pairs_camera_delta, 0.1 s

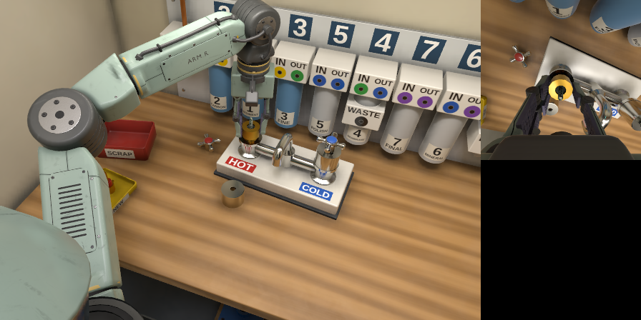R 24 -77 864, -1 70 72, 100 5 -3, 39. Camera 689, 1 -69 -72

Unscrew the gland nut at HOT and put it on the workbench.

position x=-1 y=-4 z=-3 rotation rx=+0.7 ry=-21.2 rz=-21.7 grip=-39
